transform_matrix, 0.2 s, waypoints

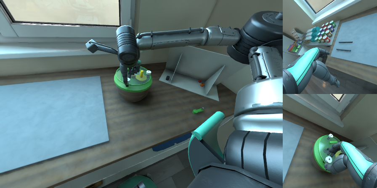R 499 -237 159, 3 -2 -100, 79 -61 3, 31, tips 15 24 124, 24 69 125, 6 70 126, -10 40 65, -22 39 59. L 389 428 213, 0 0 -100, -86 -51 0, 96, tips 15 12 123, 21 -106 124, 4 -106 125, -13 -107 122, -28 -104 102. Base. Head -35 35. Camera 161 -50 447, 54 -47 -70, -56 -82 12
right matrix: 0.609 0.793 0.027 0.499 0.793 -0.609 -0.019 -0.237 0.002 0.033 -0.999 0.159; gripper: 0.031; thumb: 0.015 0.024 0.124; index: 0.024 0.069 0.125; middle: 0.006 0.070 0.126; ring: -0.010 0.040 0.065; little: -0.022 0.039 0.059
left matrix: 0.505 -0.863 0.000 0.389 -0.863 -0.505 -0.005 0.428 0.004 0.002 -1.000 0.213; gripper: 0.096; thumb: 0.015 0.012 0.123; index: 0.021 -0.106 0.124; middle: 0.004 -0.106 0.125; ring: -0.013 -0.107 0.122; little: -0.028 -0.104 0.102
base: 0.000 0.000 0.000
head: -0.605 0.610

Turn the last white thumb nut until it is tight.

right matrix: 0.175 0.984 0.031 0.498 0.984 -0.176 0.007 -0.237 0.012 0.029 -1.000 0.159; ring: -0.010 0.040 0.066
left matrix: 0.505 -0.863 0.000 0.389 -0.863 -0.505 -0.004 0.428 0.003 0.002 -1.000 0.212
